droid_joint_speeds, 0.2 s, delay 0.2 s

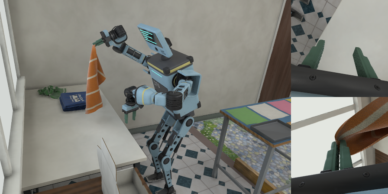R joints 136 27 -69 93 55 -92 -31, 590 -133 1418, 91 -1 -42, -42 2 -91, 4. L joints 113 49 -97 112 90 -85 -7, 450 223 970, 0 0 -100, 94 34 0, 58. Torso joints 460. Base. Camera 997 1517 1769, -41 -82 -40, -90 43 6

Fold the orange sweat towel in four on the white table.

[0.00, 0.00, 0.00, 0.00, 0.00, 0.00, 0.00, 1.00, 0.00, 0.00, 0.00, 0.00, 0.00, 0.00, 0.00, 0.48, 0.000, 0.000, 0.000, 0.00]
